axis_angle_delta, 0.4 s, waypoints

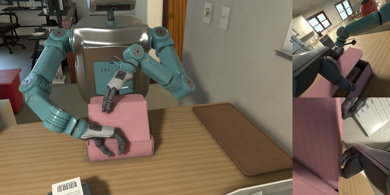R 617 -23 52, 8 35 -93, 3 94 35, 22, tips 15 28 124, 21 65 126, 4 65 125. L 467 -23 154, 10 -24 -97, -90 39 -19, 96, tips 18 9 123, 20 -103 124, 3 -100 124. Base. Camera 1239 -20 593, -87 15 -47, 16 99 1

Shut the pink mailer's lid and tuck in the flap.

right position: 0.0 0.0 -0.1; rotation: 0.01 -0.51 0.86 0.1; gripper: 2.1; thumb: 0.0 0.0 0.0; index: 0.0 0.0 -0.1; middle: 0.0 0.0 0.0
left position: 0.1 -0.3 -0.8; rotation: 0.43 0.87 -0.25 5.4; gripper: 9.6; thumb: -0.4 0.4 -0.1; index: 0.1 -0.4 0.0; middle: 0.1 -1.0 0.1
base: 0.0 0.0 0.0
